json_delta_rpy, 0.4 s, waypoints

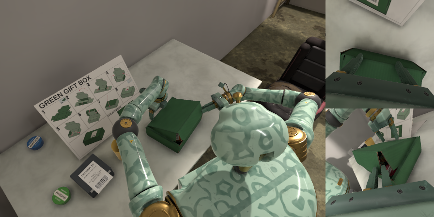R 435 -213 1022, 16 95 -28, 91 -25 -33, 11. L 560 -5 995, 9 5 -99, 47 -88 0, 90. Base. Camera -21 263 1835, 55 -29 -79, -48 -88 -1

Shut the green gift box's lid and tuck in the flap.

{"right": {"position": {"x": -1.8, "y": 1.0, "z": -2.0}, "rotation": {"roll": -4.1, "pitch": -5.1, "yaw": -13.6}, "grip": 0.33}, "left": {"position": {"x": 0.4, "y": -1.9, "z": -9.5}, "rotation": {"roll": -0.6, "pitch": -0.5, "yaw": 0.5}}, "base": {"forward": 0.1, "left": -1.0, "turn_left": 0.0}}
